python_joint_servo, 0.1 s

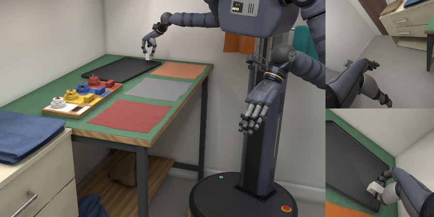R joints -55 12 73 99 47 -52 13, -17 -693 74, -1 -1 -100, 29 -96 0, 19, tips 15 29 124, 24 62 126, 7 62 125, -10 41 57, -22 41 52. L joints -3 29 -2 124 21 -81 17, 454 287 114, 0 0 -100, -100 0 0, 96, tips 15 12 123, 21 -106 124, 4 -106 125, -13 -107 122, -28 -104 102. Torso joints 775. Base. Camera 1400 845 596, -65 -66 -38, -71 70 0
right.servo_j([-0.958, 0.212, 1.281, 1.736, 0.815, -0.910, 0.225])
right.gripper.move(0.019)
right.move_thumb(0.015, 0.029, 0.124)
right.move_index(0.024, 0.062, 0.126)
right.move_middle(0.007, 0.062, 0.125)
right.move_ring(-0.010, 0.041, 0.057)
right.move_little(-0.022, 0.041, 0.052)
left.servo_j([-0.048, 0.511, -0.026, 2.171, 0.372, -1.413, 0.303])
left.gripper.move(0.096)
left.move_thumb(0.015, 0.012, 0.123)
left.move_index(0.021, -0.106, 0.124)
left.move_middle(0.004, -0.106, 0.125)
left.move_ring(-0.013, -0.107, 0.122)
left.move_little(-0.028, -0.104, 0.102)
torso.move(0.775)
base.move(0.000, 0.000, 0.000)

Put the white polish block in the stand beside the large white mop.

right.servo_j([-0.915, 0.202, 1.325, 1.851, 0.761, -1.036, 0.268])
right.gripper.move(0.004)
right.move_thumb(0.017, 0.049, 0.118)
right.move_index(0.022, 0.052, 0.122)
right.move_middle(0.006, 0.052, 0.121)
right.move_ring(-0.010, 0.042, 0.056)
right.move_little(-0.021, 0.041, 0.052)
left.servo_j([-0.047, 0.510, -0.028, 2.166, 0.371, -1.410, 0.302])
